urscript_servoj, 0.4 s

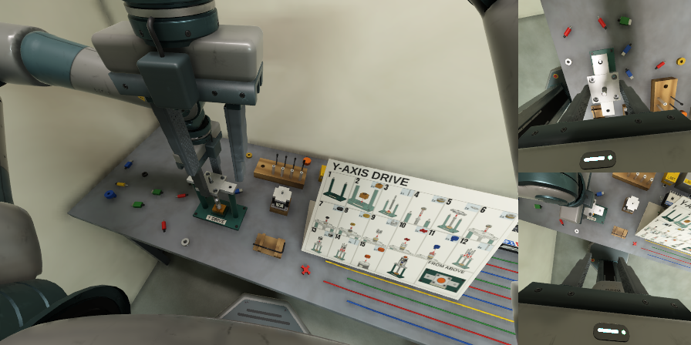R joints 119 -1 -72 113 -57 94 -60, 304 104 1187, 0 0 -100, 0 -100 0, 60. L joints 111 45 -110 134 -83 77 -13, 436 197 961, 0 0 -100, 99 -16 0, 66. Torso joints 676. Base. Head 9 50. Camera 131 14 1397, 63 10 -77, 15 -99 0
servoj([2.0761, -0.0136, -1.2488, 1.9691, -0.9888, 1.6369, -1.0548]) # right
rq_move(135) # right
servoj([1.9335, 0.7796, -1.9199, 2.3446, -1.4463, 1.3376, -0.2260]) # left
rq_move(124) # left
set_torso([0.676])
set_base([0.000, 0.000, 0.0000])
set_head([0.1513, 0.8721])

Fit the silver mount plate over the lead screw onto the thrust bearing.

servoj([1.9087, 0.7852, -1.9284, 2.3491, -1.4800, 1.3221, -0.2211]) # left
rq_move(144) # left
set_base([0.000, 0.000, -0.0002])
set_head([0.1513, 0.8697])
